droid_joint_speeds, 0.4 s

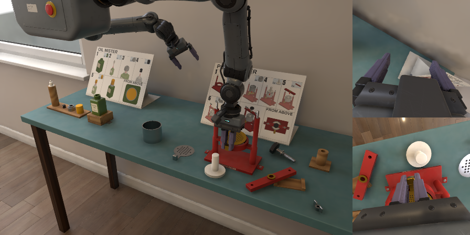R joints 5 95 -66 105 -33 -8 97, 167 -557 965, -7 -1 -100, -1 100 -1, 17. L joints 51 0 -63 72 -45 -53 136, 576 -156 1115, 49 -33 -81, 26 -83 50, 94. Torso joints 658. Base. Camera -710 -900 1549, 75 48 -45, 53 -85 -2

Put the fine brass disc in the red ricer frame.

[0.00, -0.01, 0.00, 0.00, -0.01, 0.00, 0.00, 0.68, 0.00, 0.00, 0.00, 0.00, 0.00, 0.00, 0.00, 0.00, 0.000, 0.000, 0.000, 0.000]
